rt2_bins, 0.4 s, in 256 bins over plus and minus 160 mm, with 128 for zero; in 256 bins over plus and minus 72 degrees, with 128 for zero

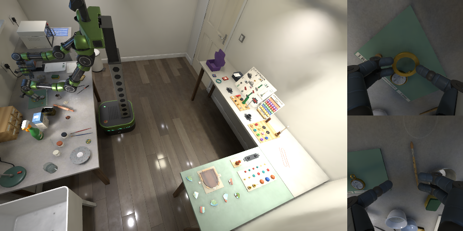R 731 -127 93, 0 1 -100, 11 -99 -1, 47, tips 0 -33 130, 12 32 131, -12 32 131. L 703 98 35, 0 1 -100, 84 -54 0, 41, tips 0 29 129, 12 -29 131, -12 -29 131. Base. Camera -150 1447 1342, -28 -53 -80, -94 30 14

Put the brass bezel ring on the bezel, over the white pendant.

0 128 128 128 128 128 128 158 128 128 128 128 128 128 128 128 128 106 107 120 128 128 127 201 128 126 126 128 130 127 128 130 127 128 128 128
